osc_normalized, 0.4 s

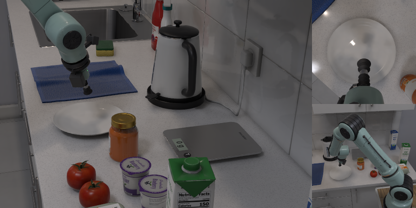R 627 -487 99, 25 -29 -93, -48 -87 14, 40. Camera -643 -276 677, 86 -27 -43, -29 -96 3

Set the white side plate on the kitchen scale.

[0.009, -0.009, -0.349, 0.309, 0.273, 0.001, 1.00]
